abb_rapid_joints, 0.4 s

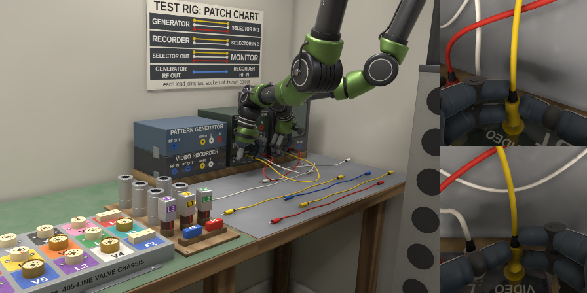R joints -24 11 66 -41 -88 -63, 511 -115 49, 12 -1 -99, -8 100 -2, 4, tips 0 -10 127, 12 11 130, -12 11 130. L joints -19 8 72 -15 -76 -67, 512 41 49, 13 -47 -88, 7 88 -46, 4, tips 0 11 127, 12 -9 130, -12 -10 130. Torso joints 758. Base. Camera -471 1099 413, 72 -66 -21, -67 -74 3
T_ROB_R: MoveAbsJ [-24.3,11.2,66.5,-40.8,-88.4,-62.6], vmax, fine, tool0;
T_ROB_R: g_MoveTo 3.6;
T_ROB_R: Set_thumb [0.0,-9.9,126.8];
T_ROB_R: Set_index [11.5,10.5,129.7];
T_ROB_R: Set_middle [-11.5,11.2,130.2];
T_ROB_L: MoveAbsJ [-19.2,8.3,71.7,-14.7,-76.3,-67.1], vmax, fine, tool0;
T_ROB_L: g_MoveTo 3.6;
T_ROB_L: Set_thumb [0.0,11.0,126.5];
T_ROB_L: Set_index [11.5,-9.0,129.8];
T_ROB_L: Set_middle [-11.5,-10.5,129.9];
Set_torso [757.5];
Set_base [0.0,0.0,0.0];

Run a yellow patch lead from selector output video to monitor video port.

T_ROB_R: MoveAbsJ [-23.2,15.1,61.2,-40.8,-86.8,-62.9], vmax, fine, tool0;
T_ROB_R: g_MoveTo 0.0;
T_ROB_R: Set_thumb [0.0,8.8,112.1];
T_ROB_R: Set_index [11.5,-5.4,119.8];
T_ROB_R: Set_middle [-11.5,-5.4,120.0];
T_ROB_L: MoveAbsJ [-18.1,12.4,66.4,-14.5,-75.8,-68.2], vmax, fine, tool0;
T_ROB_L: g_MoveTo 0.0;
T_ROB_L: Set_thumb [0.0,-6.6,113.8];
T_ROB_L: Set_index [11.5,6.7,120.3];
T_ROB_L: Set_middle [-11.5,6.4,120.3];
Set_base [-0.8,0.0,0.0];
